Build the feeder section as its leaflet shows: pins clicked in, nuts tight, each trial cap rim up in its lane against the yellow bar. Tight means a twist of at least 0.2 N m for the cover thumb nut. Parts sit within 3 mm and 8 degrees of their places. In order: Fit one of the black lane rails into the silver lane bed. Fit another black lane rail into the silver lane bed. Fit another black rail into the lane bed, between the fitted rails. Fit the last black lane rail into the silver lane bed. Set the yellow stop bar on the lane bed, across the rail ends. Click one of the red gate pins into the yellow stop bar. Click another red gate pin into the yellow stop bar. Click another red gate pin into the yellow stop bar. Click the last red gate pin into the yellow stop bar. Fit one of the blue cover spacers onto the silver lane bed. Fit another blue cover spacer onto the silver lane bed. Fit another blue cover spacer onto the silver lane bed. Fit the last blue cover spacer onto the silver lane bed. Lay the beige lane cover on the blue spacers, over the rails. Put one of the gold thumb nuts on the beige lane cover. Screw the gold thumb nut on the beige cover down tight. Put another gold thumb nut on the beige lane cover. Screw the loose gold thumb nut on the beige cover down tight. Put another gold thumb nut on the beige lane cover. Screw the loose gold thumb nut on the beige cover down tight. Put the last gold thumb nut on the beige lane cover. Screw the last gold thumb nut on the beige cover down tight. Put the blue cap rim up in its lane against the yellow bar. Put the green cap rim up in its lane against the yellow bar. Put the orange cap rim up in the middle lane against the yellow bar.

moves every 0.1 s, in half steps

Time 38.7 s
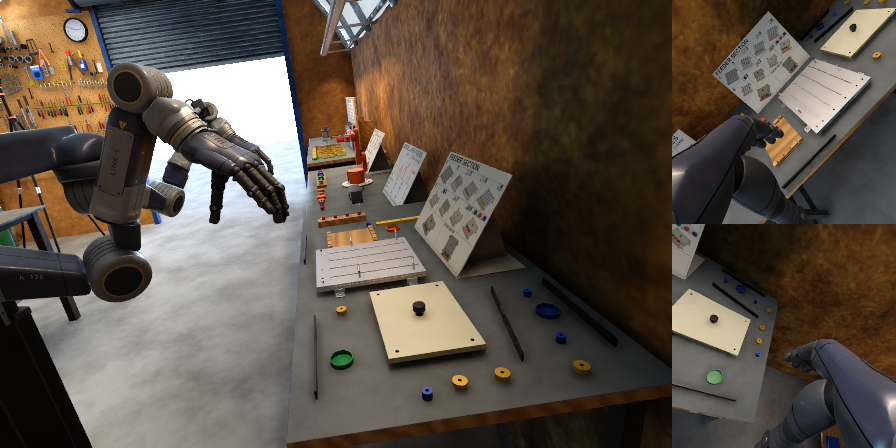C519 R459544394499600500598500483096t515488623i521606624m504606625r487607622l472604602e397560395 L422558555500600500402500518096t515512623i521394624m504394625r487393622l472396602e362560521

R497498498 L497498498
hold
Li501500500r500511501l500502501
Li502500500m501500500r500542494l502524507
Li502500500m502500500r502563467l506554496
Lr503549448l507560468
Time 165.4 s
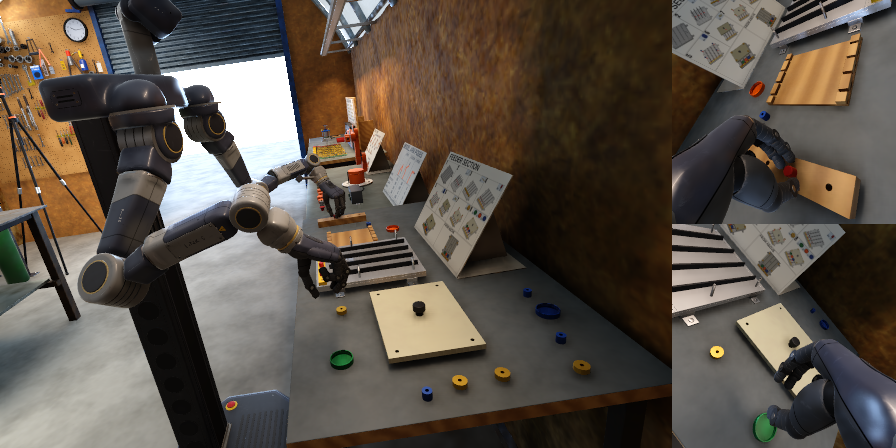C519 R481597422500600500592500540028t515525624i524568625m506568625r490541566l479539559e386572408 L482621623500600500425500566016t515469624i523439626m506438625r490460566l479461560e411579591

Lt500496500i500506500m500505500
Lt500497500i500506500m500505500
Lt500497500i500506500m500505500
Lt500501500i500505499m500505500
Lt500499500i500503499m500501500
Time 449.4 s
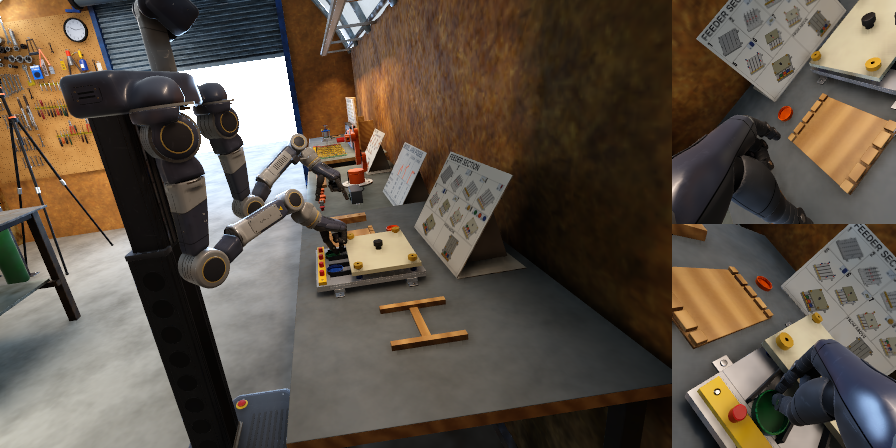C519 R485620526509600503590490543000t515540624i516556626m507545563r490543556l478542551e409588452 L483596597500600500404500529072t515512623i515395623m507457575r490459566l479461559e410588569

Rt500498500
hold
R498498499t500498500 L510496494t500487502i500515502
R498496499t500497500 L531490491499502497500t500483502i500518502
R498490499t500495500i499503499 L556492484499506495500i500515501
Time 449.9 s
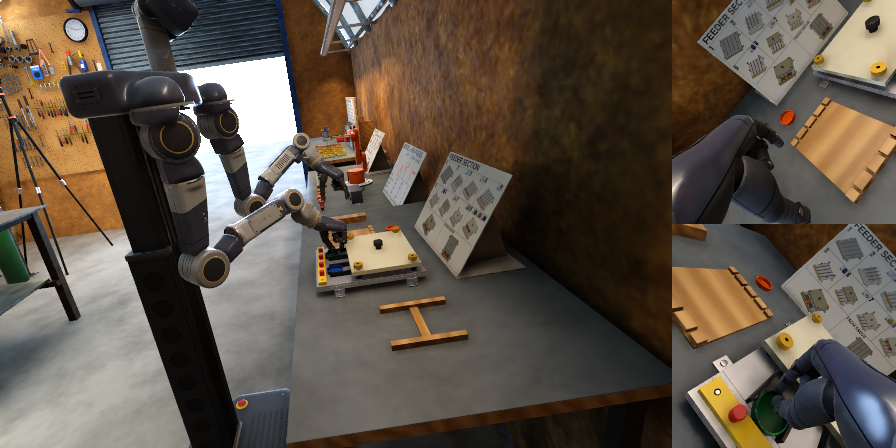C519 R485620526509600503590490542000t515538624i516557626m507545563r490543556l478542551e409588452 L488595596501600500405501531050t515499625i515410625m507457575r490459566l479461559e411587570

R498486499i499503500m500500503r500499502l500500502 L578504478499506495500t500490500i500512500
R498480499t500497501m500498507r500498506l501498505 L590514474499506495500t500491499i500512500
R499474497m500497506r500498504l500499503 L594520474500508493500t500490500i500512500
R500468488m500499506r500497504l500498505 L594524474498508492500t500490500i500512500
R501460470499502502500m500501504r500498504l500499504 L592528473498506492500t500490500i500512500
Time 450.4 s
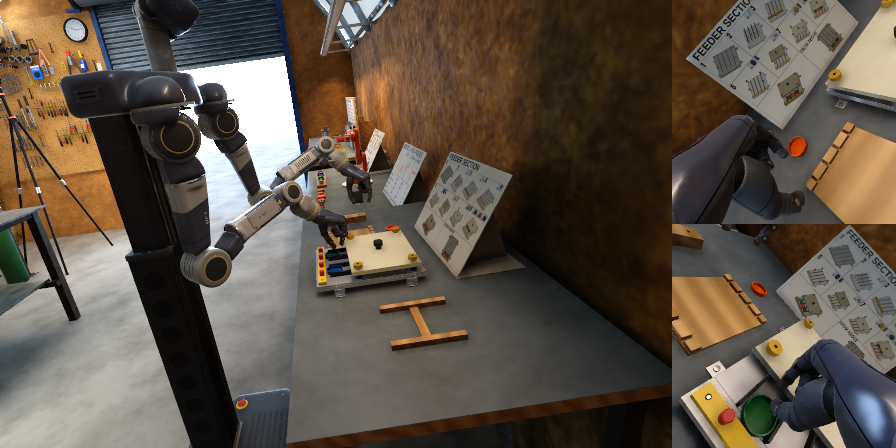C519 R485613524509600503590490542003t515534625i515560626m507543571r490540562l478540557e410588452 L513601589505600497407506537026t515484625i515429626m507457574r490459566l479461559e422584577

R502458445m500501503l501499503 L590532474498506492500t500491500i500512500
R505460421499500502500m500500502l501500502 L589534476498506492500t500490500i500506500
R506464404498500503500r500501502 L581538476500506493500t500489500i500504500
R508470396498502503500 L570540479500506493500t501498499i501505499
R506474395 L559540483499506495500t501495498i502509498m500500497r500500497l500500498
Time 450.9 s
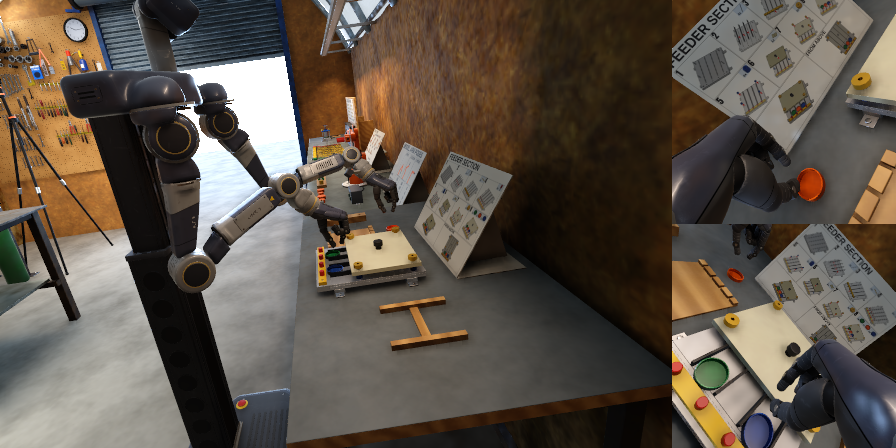C519 R487604501507600502591493541003t515534625i516560626m507543574r490540566l479539560e403588449 L535611583510599495410511543008t515472624i516440625m507457574r490459566l479461559e434579580

R506478395498502503500 L544540489499504495500t500499500i500501500m499500500r500501500l500501500
R506480395 L526536492t500495499i500502499m499500500r500500499l500500499
R507482393498500503500 L512528495500500496500t500493498i500504498m500500497r500500497l500499498
R507484393 L504518498t500501500i500497500m500500501r500500501l500500501
R507484393499502502500 Lt500499500i500499500m500500501r500500501l501500501
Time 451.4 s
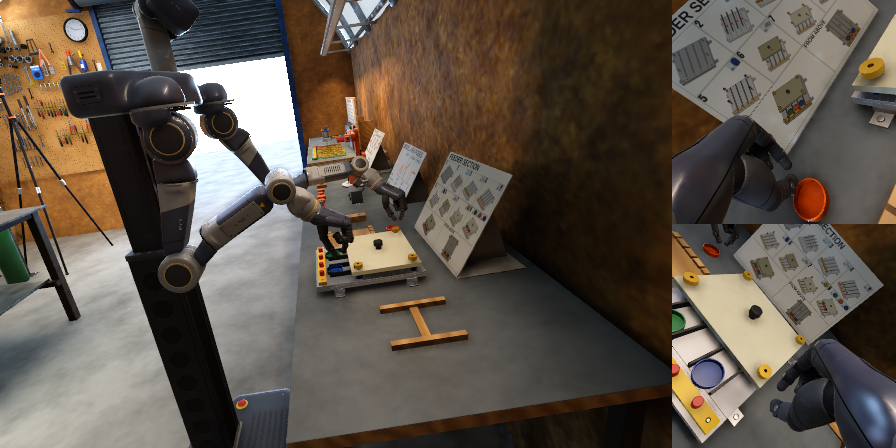C519 R489599472505600502591495541003t515534625i516560626m507543574r490540566l479539560e397587451 L541619581512599494411513544002t515467623i516443624m506457573r490460565l478461558e439576580

R507486393498502503500 Lt500496500i500502500m500500498r500499498l501500499
R507488393 Lr500500497
R509490394498502503500 Lm500500497r500500497l501500497
R507490393498502503500 Lt500504502i499493502m500500502r500500502l500500502
R507492397498500503500 Lm500501503r500500502l500501502
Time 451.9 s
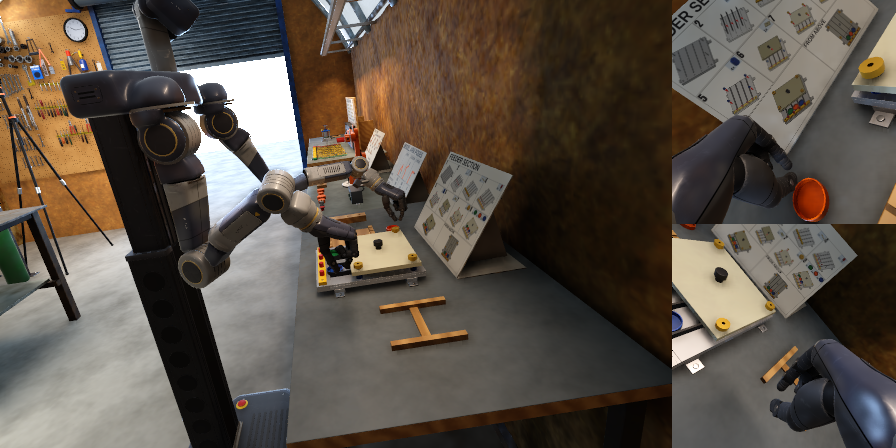C519 R490596443502600501592498540003t515534625i516560626m507543574r490540566l479539560e408588456 L541619581512599494411514544000t515465624i516443625m506457572r490460564l479461557e438577580

R506496406498500503500 Lm500500502r500500502l500500503
R506498420498502503500 Lm500500502r500500502
R503500432e555492498 Ll500500501
R500502449
R500506468499500502500
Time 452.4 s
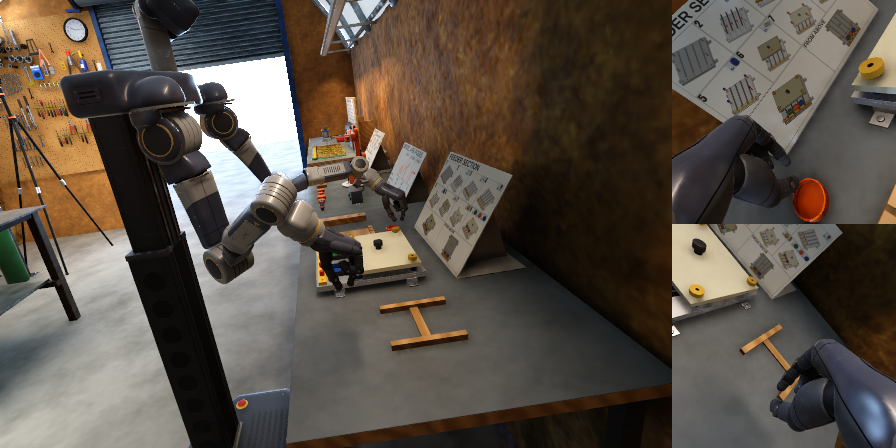C519 R492596424500600500592500539003t515534625i516560626m507543574r490540566l479539560e423587455 L541619581512599494411514544005t516467625i516439626m506457574r490460566l478461560e438577580

R501506479
R499502490
hold
hold
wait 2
R499500502
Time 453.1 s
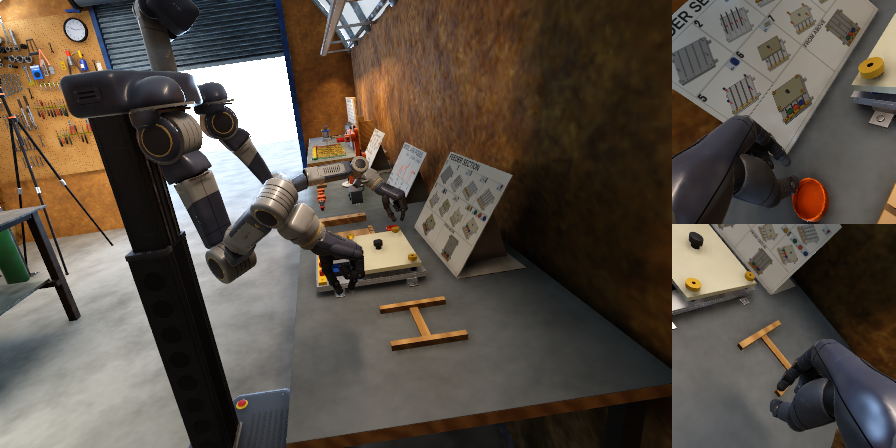C519 R492596422499600500592501539003t515534625i516560626m507543574r490540566l479539560e425587454 L541619581512599494411514544005t516468625i516439626m506457574r490460566l478461560e438577580

R498500503
hold
hold
hold
L496512502498502499500
L496526502
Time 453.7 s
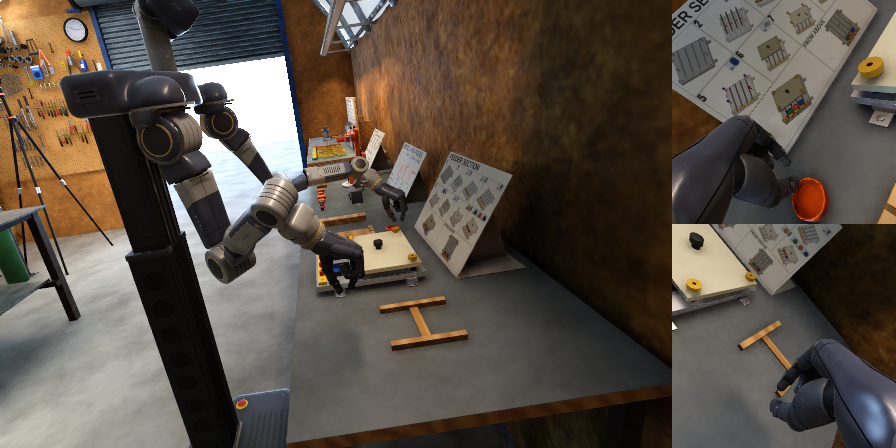C519 R492597423500600500592501539003t515534625i516560626m507543574r490540566l479539560e425587454 L541620581512599494411514544005t516467625i516439626m506457574r490460566l478461560e438577580

L498532503
L497530501
L498522499
L498516499
hold
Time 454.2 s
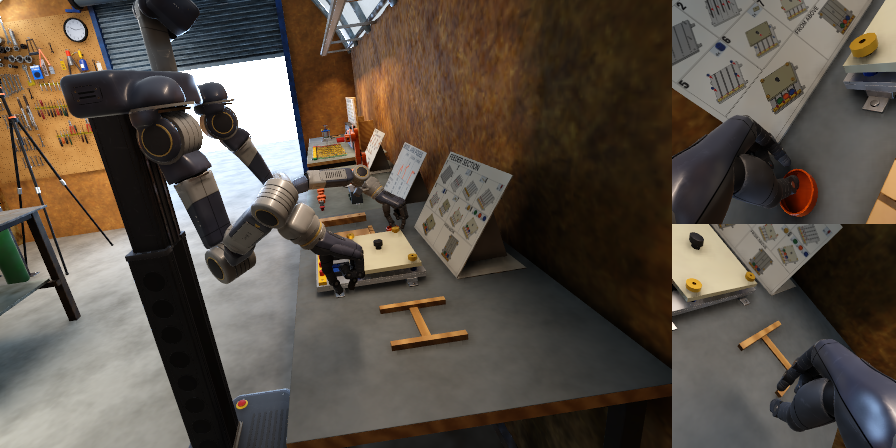C519 R492597423499600500592501539003t515534625i516560626m507543574r490540566l479539560e425587454 L541627582513599493412514544004t516467625i516439626m506457574r490460566l478461560e439576579

L496504500t499501500
Lt499495500i500505500
hold
Lt500495500i501506500
Lt500495500i501506500
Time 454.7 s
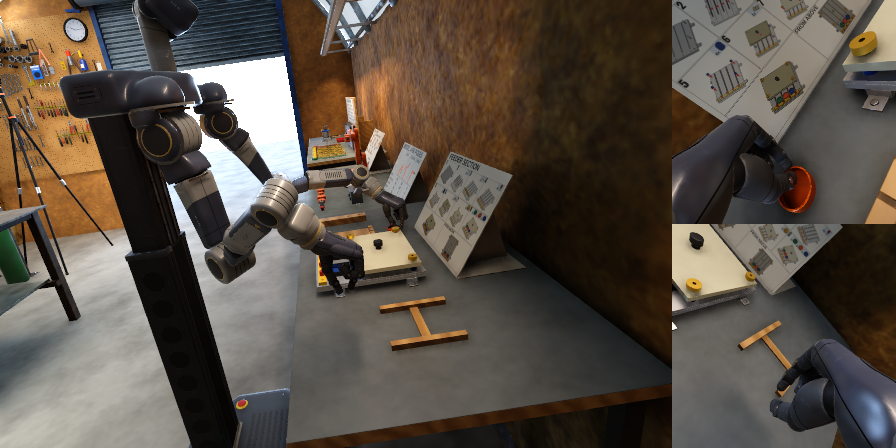C519 R492597423499600500592501539003t515534625i516560626m507543574r490540566l479539560e425587454 L541628582513599493412514544000t515461624i516444626m506457574r490460566l478461560e439577579

Lt500496500i501506499
Lt500498499i500504498
Lt501494497i501508496m500500498r500500498l501500498
Lt501493497i502509497m500500497r500500497
Lm500500497r500500497l501500497
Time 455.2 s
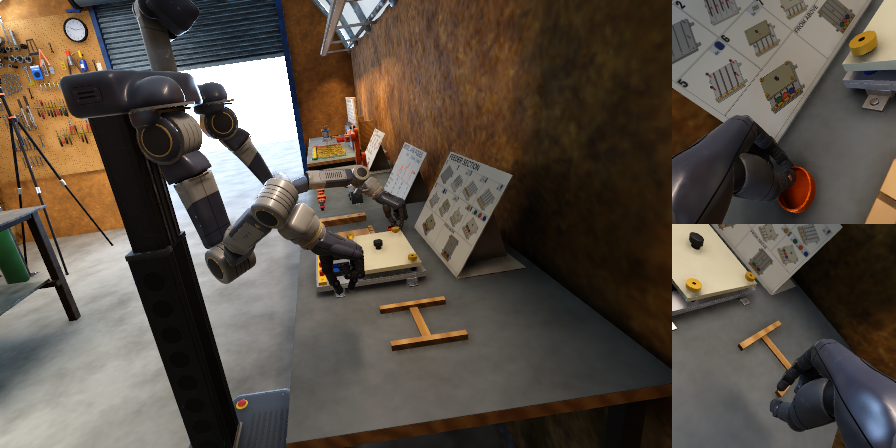C519 R492597423499600500592501539003t515534625i516560626m507543574r490540566l479539560e425587454 L541628582513599493412514544000t515459624i516446625m506457573r490460564l479461558e439577579

L497496498m500500497r500500497
L494480494i501509497m500500497r500500497l501500497
L489462487t501493498m500500497r500500497
L474450466500498500500
L459448443i501508497m500500497r500499497l500500498
